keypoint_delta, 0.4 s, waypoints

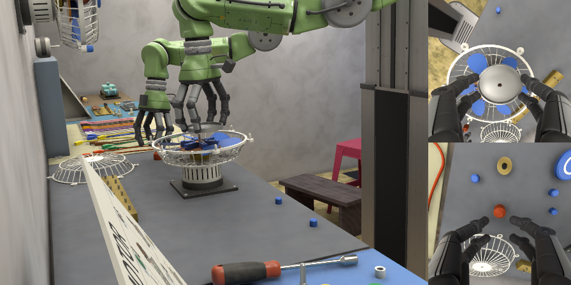R -199 301 1390, -14 98 -16, 75 0 -66, 35, tips 18 -26 147, 18 25 147, -18 26 147, -18 -26 147. L -36 195 1071, 1 100 -1, -62 0 -78, 71, tips 19 43 147, 18 -43 146, -18 -42 147, -18 43 146. Base. Camera 355, -1 22 98, 100 7 0

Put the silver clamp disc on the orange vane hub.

R500500500496500504503500498t500500500i500500500m500500500r500500500 L487514536504499515492499488t500492500i500513499m500513499r500487499 B500500500
